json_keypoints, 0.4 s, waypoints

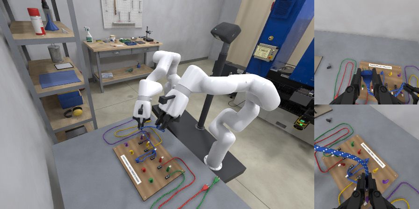R 506 66 227, 32 54 -77, 86 -51 0, 6. L 494 278 422, 65 20 -73, 29 -96 0, 23. Camera 769 698 858, -41 -72 -56, -89 45 8
{"right": {"points": [467.6, 0.4, 320.2, 495.1, 72.3, 227.3, 517.4, 59.1, 227.3]}, "left": {"points": [416.2, 254.2, 510.1, 500.5, 257.5, 422.1, 487.8, 298.9, 422.1]}}

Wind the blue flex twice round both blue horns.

{"right": {"points": [564.5, 53.1, 251.4, 595.4, 120.9, 156.7, 613.4, 109.4, 156.8]}, "left": {"points": [446.9, 253.1, 468.5, 527.9, 268.6, 380.7, 521.8, 287.6, 380.8]}}
